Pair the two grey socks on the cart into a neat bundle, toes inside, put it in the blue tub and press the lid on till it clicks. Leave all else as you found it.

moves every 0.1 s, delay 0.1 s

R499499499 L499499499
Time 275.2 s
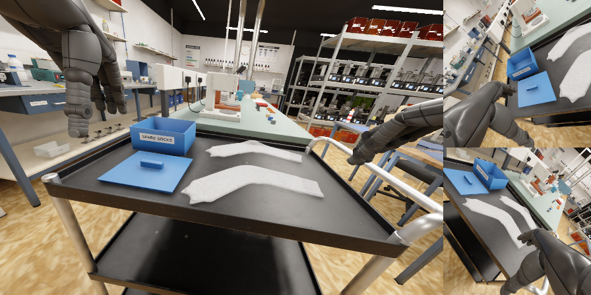C525 R561524292500600500477500597096t515488623i521606624m504606625r487607622l472604602e622530260 L457516305500600500523500403096t515512623i521394624m504394625r487393622l472396602e406507242 E485500

B504501498
B516503494
B529505488
B540507484
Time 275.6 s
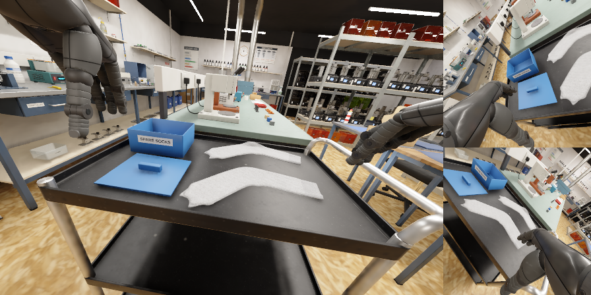C524 R561524293500600500477500597096t515488623i521606624m504606625r487607622l472604602e622530262 L457516306500600500523500403096t515512623i521394624m504394625r487393622l472396602e406507244 E485500

B543508483
B541508484
B530506487
B517503493
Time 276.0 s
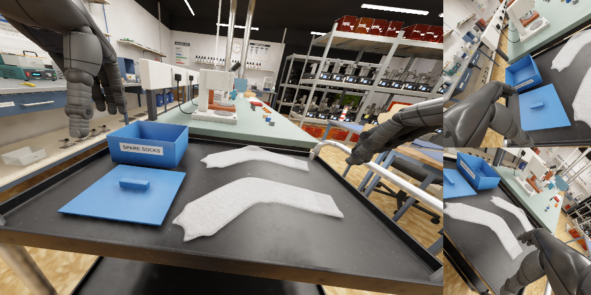C525 R561523291500600499477501597096t515488623i521606624m504606625r487607622l472604602e623529258 L457516305500600499523499403096t515512623i521394624m504394625r487393622l472396602e407506241 E485500

hold
B499499500
B500500499
B503501498
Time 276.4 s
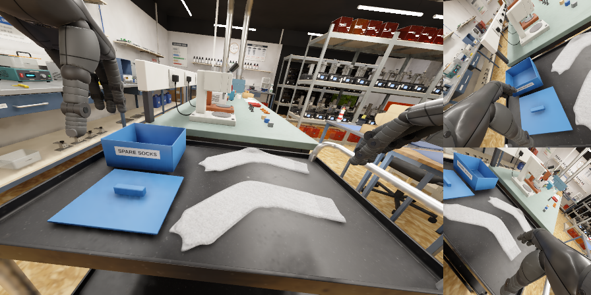C524 R561523291500600500477499597096t515488623i521606624m504606625r487607622l472604602e622530260 L457515305500600500523500403096t515512623i521394624m504394625r487393622l472396602e406507243 E485500

B505501498
B506501498
B506501498
B506501498
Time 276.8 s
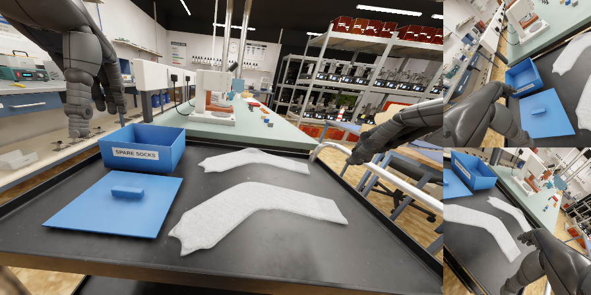C525 R561524292500600500477500597096t515488623i521606624m504606625r487607622l472604602e622530260 L457516306500600500523500403096t515512623i521394624m504394625r487393622l472396602e406507242 E485500

B507501497
B508502496
B509502496
B509502497
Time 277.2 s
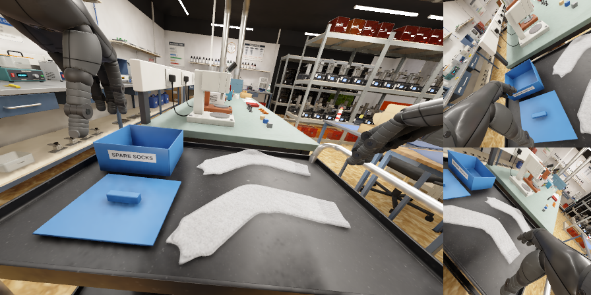C525 R561524292500600500477500597096t515488623i521606624m504606625r487607622l472604602e622530260 L457516306500600500523500403096t515512623i521394624m504394625r487393622l472396602e406507242 E485500

B510502497
R500498498 B510502496
B510502495
B510502495
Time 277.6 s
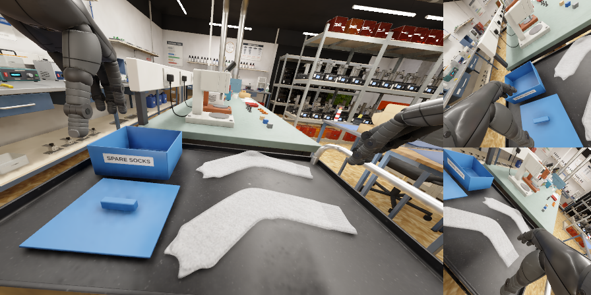C525 R561524292500600500477500597096t515488623i521606624m504606625r487607622l472604602e622530260 L457516306500600500523500403096t515512623i521394624m504394625r487393622l472396602e406507242 E485500

B510502496
B510502496
B510502496
B510502496
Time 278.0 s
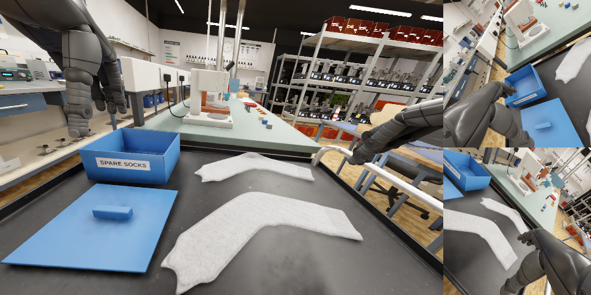C525 R561524292500600500477500597096t515488623i521606624m504606625r487607622l472604602e622530260 L457516306500600500523500403096t515512623i521394624m504394625r487393622l472396602e406507242 E485500

B510502496
B509501496
B508501497
B508502497
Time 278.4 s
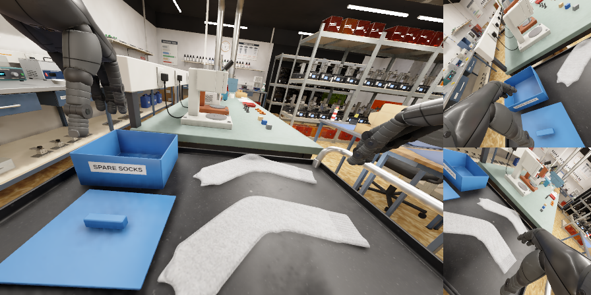C525 R561524292500600500477500597096t515488623i521606624m504606625r487607622l472604602e622530260 L457516306500600500523500403096t515512623i521394624m504394625r487393622l472396602e406507242 E485500

B508502497
B507501497
B506501498
B505501498
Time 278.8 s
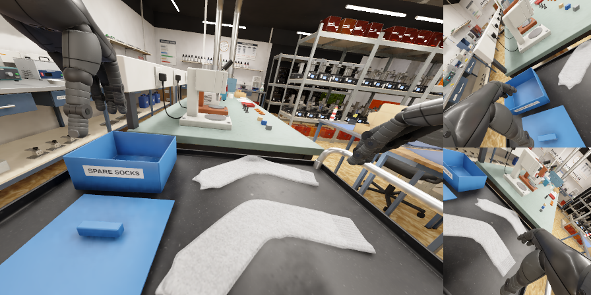C525 R561524292500600500477500597096t515488623i521606624m504606625r487607622l472604602e622530260 L457516306500600500523500403096t515512623i521394624m504394625r487393622l472396602e406507242 E485500

B503501498
B502500499
B502500500
hold
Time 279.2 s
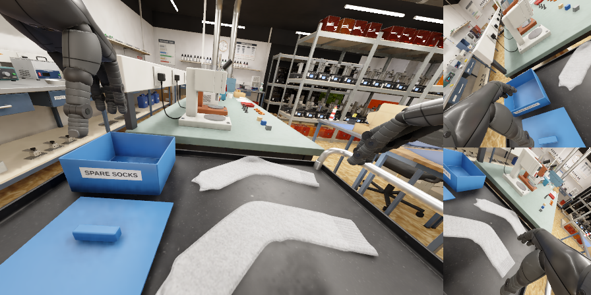C524 R561523292500600500477500597096t515488623i521606624m504606625r487607622l472604602e622530260 L457516305500600500523500403096t515512623i521394624m504394625r487393622l472396602e406507242 E485500

hold
B501500499
B502501499
B503501498
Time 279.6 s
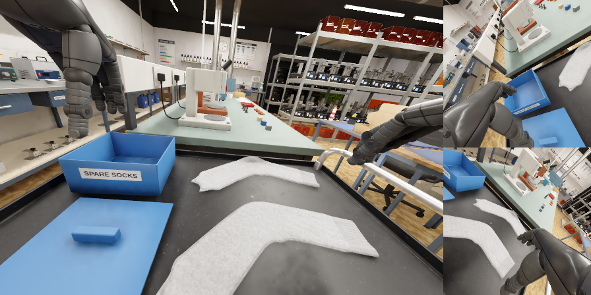C524 R561524292500600500477500597096t515488623i521606624m504606625r487607622l472604602e622530260 L457516306500600500523500403096t515512623i521394624m504394625r487393622l472396602e406507242 E485500

B504501498
B504501498
B505501499
B505501498
